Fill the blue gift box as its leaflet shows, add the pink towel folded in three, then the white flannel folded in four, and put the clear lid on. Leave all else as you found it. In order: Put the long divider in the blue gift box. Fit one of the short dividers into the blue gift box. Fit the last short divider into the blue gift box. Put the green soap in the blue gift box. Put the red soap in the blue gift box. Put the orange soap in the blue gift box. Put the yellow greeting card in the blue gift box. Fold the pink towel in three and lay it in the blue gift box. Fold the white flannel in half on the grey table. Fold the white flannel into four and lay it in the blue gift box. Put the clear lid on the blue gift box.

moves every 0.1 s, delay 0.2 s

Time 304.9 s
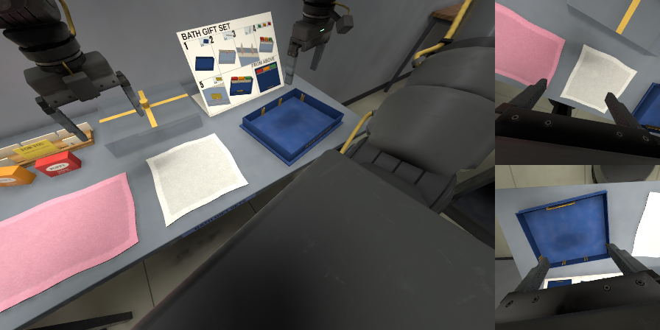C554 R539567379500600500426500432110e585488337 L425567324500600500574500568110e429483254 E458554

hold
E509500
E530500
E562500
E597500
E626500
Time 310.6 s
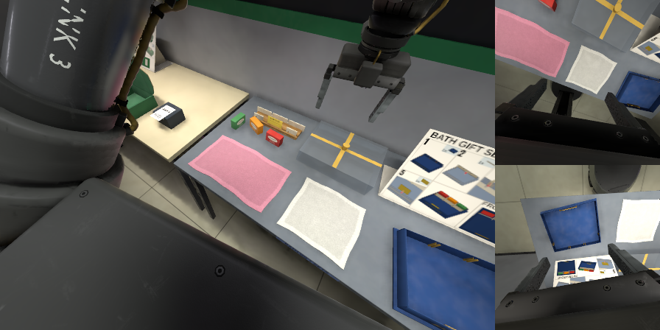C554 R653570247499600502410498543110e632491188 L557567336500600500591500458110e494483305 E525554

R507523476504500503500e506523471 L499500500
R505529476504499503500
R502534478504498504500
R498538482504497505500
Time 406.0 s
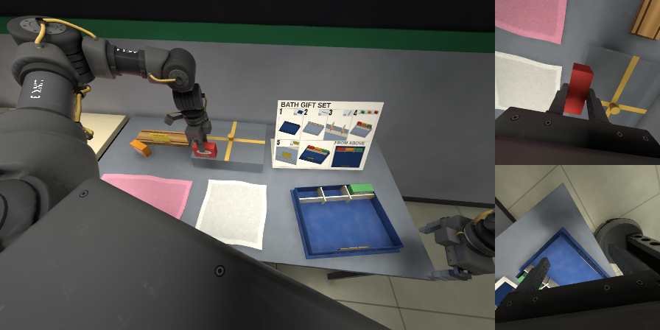C554 R621633271500600500458500409110e653541226 L459630363500600500510500600034e404540349 E525554

L556499481500498500500
L556499482500497499500
L556500481500497499500
L556500481500497500500
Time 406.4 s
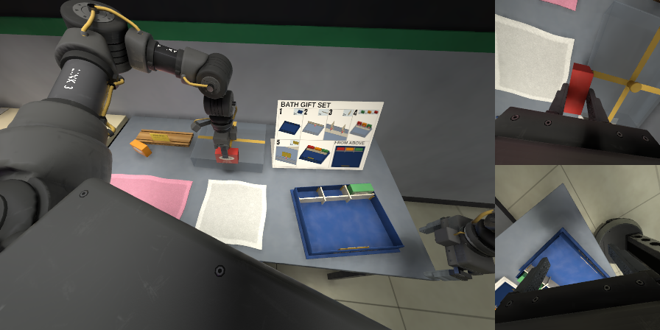C554 R621633271500600500458500409110e653540226 L481630356499600500506500600034e427536355 E525554

L556499481500498500500e558499498
L557499481500498500500e557499495
L556499482500498499500e556501491
L556499481500497499500
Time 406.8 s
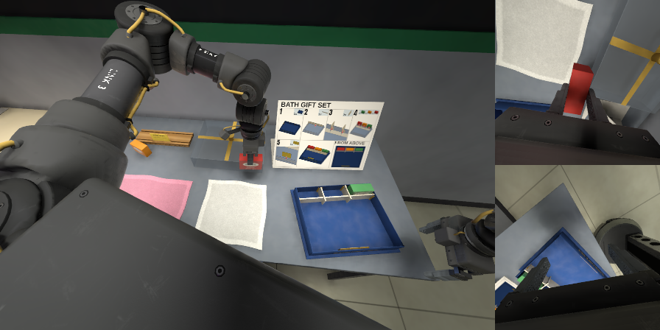C554 R621633271500600500458500409110e653540226 L504630348499600500502500600034e450537356 E525554

L556499481e556497483
L556499481500498500500e558494478
L556499482501497500500e556496475
L556500482e551501474
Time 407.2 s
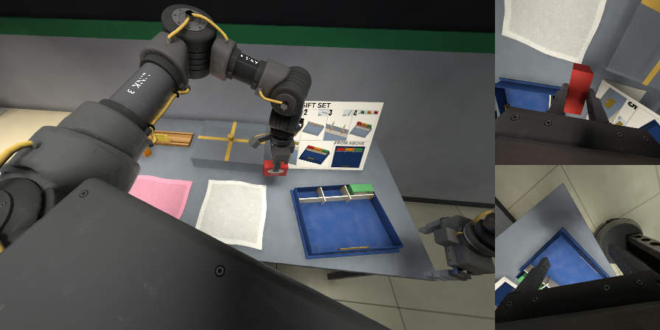C554 R621633271500600500458500409110e653541226 L527631341500600499499501600034e472537352 E525554

L555503482500497499500e550506471
L552509482500497499500e547512470
L540524486e538523475
L525538491e525535483
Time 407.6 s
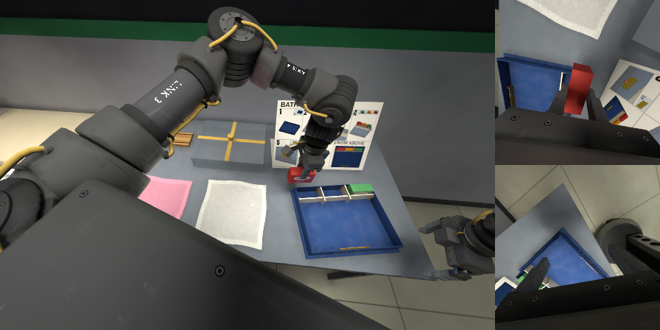C554 R621633271500600500458500409110e653541226 L549631334499600500495500600034e494537341 E525554

L511537497
L502525500
L499511502
L498507500
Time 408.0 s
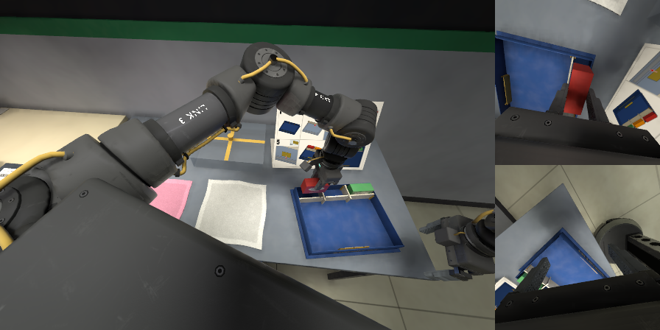C554 R621632271500600500458500409110e653540226 L562642330499600500493500600034e506547333 E525554

hold
hold
hold
hold
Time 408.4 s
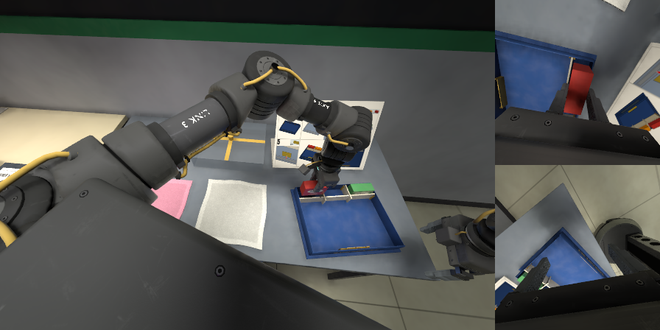C554 R621632271500600500458500409110e653540226 L562646330500600500493500600034e507550333 E525554

hold
L499505500
L498511501
L498517501500500501500
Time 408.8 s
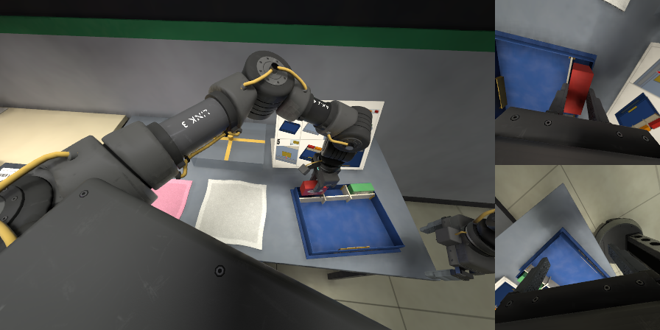C554 R621632271500600500458500409110e653540226 L562646330500600500493500600034e506550333 E525554

L499519501
L500519499
L500516499
L500512499
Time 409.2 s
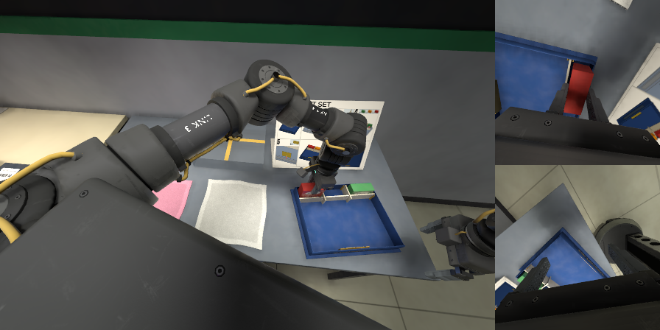C554 R621632271500600500458500409110e653540226 L561652330499600500493500600034e507554332 E525554

L499509500
L500506500
L500502501
hold
